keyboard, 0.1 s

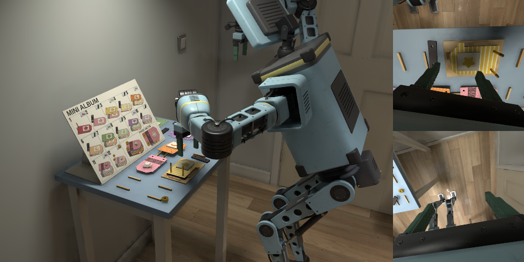R 222 527 1969, 0 100 0, 45 0 89, 110. L -31 735 1359, 1 100 -2, -67 -1 -74, 77. Base. Camera 813, 0 44 90, 100 0 0

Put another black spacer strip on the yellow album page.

L> d6 r3 w11 k1 e7 z3
